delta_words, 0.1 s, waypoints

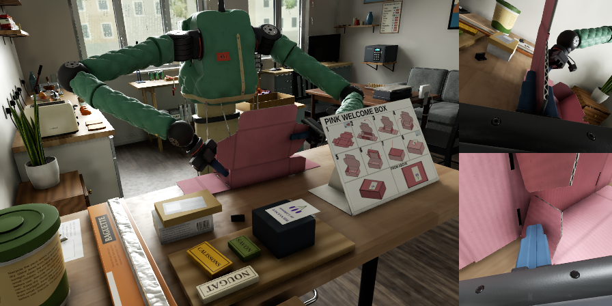R -42 474 1046, 67 75 2, 63 -58 51, 0. L 201 359 1081, -91 1 -42, -41 -26 87, 2. Base. Camera 526, -2 36 93, 100 5 0

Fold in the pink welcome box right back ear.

R right 43 up 9 near 4 tipnear 11 cw 1 tipleft 1 open 1 L left 2 down 11 away 2 ccw 1 close 2 B500500500
